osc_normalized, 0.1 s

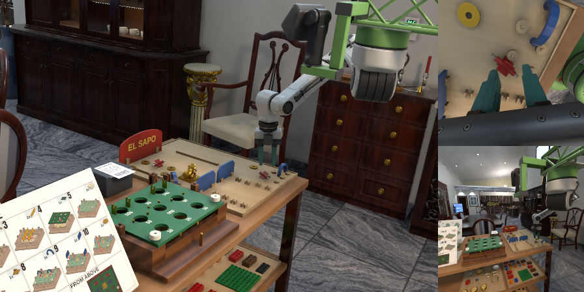R 679 -118 76, -8 -3 -100, -88 -47 8, 34. Base. Camera -3 1368 720, 48 -80 -35, -84 -54 8

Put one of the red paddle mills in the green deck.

[0.004, 0.006, 0.001, -0.009, 0.010, 0.110, 0.27, 0.000, 0.000, 0.000]
